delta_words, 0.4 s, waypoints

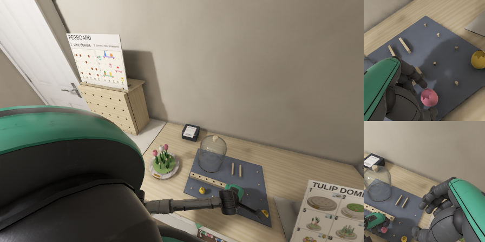R 400 237 117, -40 91 12, 30 1 96, 30, tips 15 24 125, 21 69 126, 4 70 125, -12 70 122, -28 72 109. L 265 670 214, 21 97 -13, -53 0 -85, 22, tips 15 -21 125, 15 -73 125, 7 -43 74, -10 -40 66, -21 -40 59. Base. Head 42 38. Camera 716, 0 62 78, 100 0 0

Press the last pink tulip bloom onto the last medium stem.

R right 0 close 1t500500500i500500500m500499500l500500500 L right 0 tipaway 0 close 9t500494500i500505500m500500500r500501499l500500500 B500500500
